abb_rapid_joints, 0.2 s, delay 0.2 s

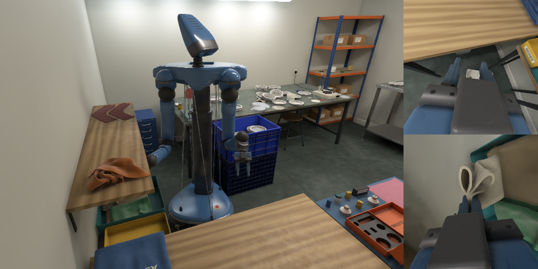R joints 3 8 100 -56 -79 154, 549 -418 869, 31 -83 -47, -16 44 -88, 9. L joints 17 -5 135 12 -82 -11, 510 305 940, 76 3 -64, 5 -100 0, 47. Torso joints 605. Base. Camera 1537 210 1676, -89 -12 -44, -12 99 -2
T_ROB_R: MoveAbsJ [2.5,7.8,99.6,-55.9,-79.0,153.9], vmax, fine, tool0;
T_ROB_R: g_MoveTo 9.4;
T_ROB_L: MoveAbsJ [17.4,-4.7,135.4,11.5,-82.0,-11.1], vmax, fine, tool0;
T_ROB_L: g_MoveTo 46.8;
Set_torso [605.1];
Set_base [0.0,0.0,0.0];

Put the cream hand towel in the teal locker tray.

T_ROB_R: MoveAbsJ [0.8,5.5,102.3,-50.4,-81.9,152.4], vmax, fine, tool0;
T_ROB_R: g_MoveTo 4.8;
